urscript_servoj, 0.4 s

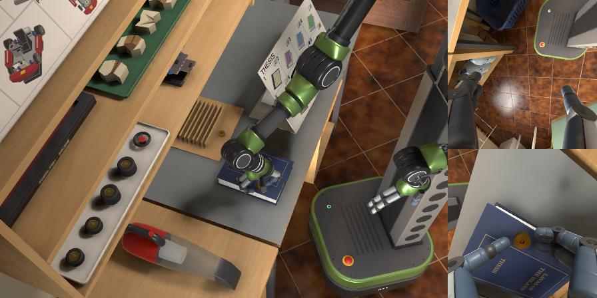R joints -27 34 38 17 -106 26, 513 36 53, 3 1 -100, 100 2 3, 35, tips 0 -27 129, 12 26 130, -12 25 130. L joints 1 -51 132 0 -105 1, 138 223 118, 28 1 -96, -96 -3 -28, 126, tips 0 75 145, 12 -74 147, -12 -74 147. Torso joints 816. Base. Camera 670 798 1485, -4 -55 -84, -98 19 -8
servoj([-0.4780, 0.5983, 0.6613, 0.2921, -1.8567, 0.4481]) # right
rq_move(184) # right
set_thumb([0.000, -0.027, 0.129]) # right
set_index([0.012, 0.026, 0.130]) # right
set_middle([-0.012, 0.025, 0.130]) # right
servoj([0.0199, -0.8972, 2.3063, 0.0033, -1.8249, 0.0132]) # left
rq_move(0) # left
set_thumb([0.000, 0.075, 0.145]) # left
set_index([0.012, -0.074, 0.147]) # left
set_middle([-0.012, -0.074, 0.147]) # left
set_torso([0.816])
set_base([0.000, 0.000, 0.0000])

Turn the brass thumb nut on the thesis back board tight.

servoj([-0.5925, 0.6026, 0.6548, -0.2966, -1.8622, -0.4646]) # right
set_thumb([0.000, -0.026, 0.129]) # right
